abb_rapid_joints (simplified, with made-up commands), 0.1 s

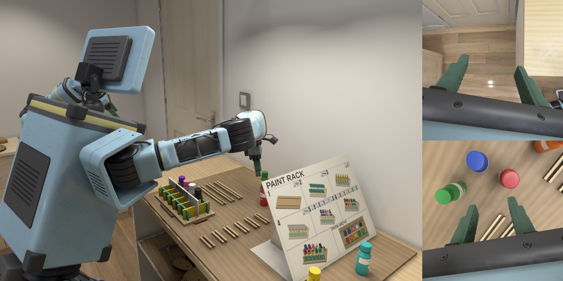R joints 129 37 -112 72 -85 82 -88, 628 -326 148, 8 -15 -98, -86 -51 1, 46. L joints 114 86 -52 130 -90 93 13, 414 395 339, 57 0 -82, -41 -86 -29, 70. Torso joints 424. Base. Camera -354 -932 651, 71 63 -30, 66 -75 -1
T_ROB_R: MoveAbsJ [128.8,36.7,-112.1,71.6,-85.0,81.7,-87.7], v10, fine, tool0;
T_ROB_R: g_MoveTo 45.5;
T_ROB_L: MoveAbsJ [114.0,86.3,-51.9,130.1,-90.3,93.3,12.8], v10, fine, tool0;
T_ROB_L: g_MoveTo 70.1;
Set_torso [423.8];
Set_base [0.0,0.0,0.0];

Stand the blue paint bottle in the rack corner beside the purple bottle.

T_ROB_R: MoveAbsJ [126.7,34.7,-111.6,61.2,-85.8,80.6,-98.4], v500, fine, tool0;
